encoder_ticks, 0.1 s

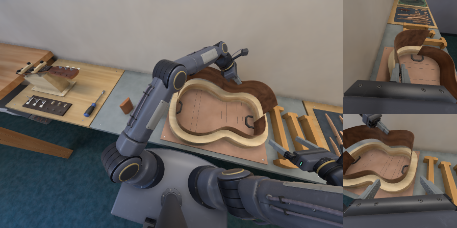R joints 62 -6 -13 126 56 64 47, 289 -416 1050, 77 28 -58, 34 -94 0, 110. L joints -30 70 -5 40 34 60 105, 596 -240 1054, 0 -75 -66, -100 0 1, 4. Torso joints 537. Base. Head 13 60. Camera 37 13 1534, 49 12 -87, 23 -97 0
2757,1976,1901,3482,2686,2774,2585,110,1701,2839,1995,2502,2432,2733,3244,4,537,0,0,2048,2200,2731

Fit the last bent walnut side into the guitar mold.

2757,1976,1900,3483,2686,2774,2584,110,1706,2841,2002,2535,2435,2704,3222,0,538,0,0,2048,2200,2731
